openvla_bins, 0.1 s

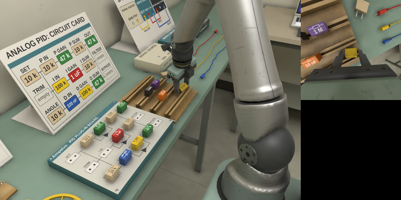R 122 -56 1081, 8 63 77, 70 -59 41, 48. Camera 587, 0 -82 -58

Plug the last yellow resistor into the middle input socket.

128 129 128 128 128 128 111
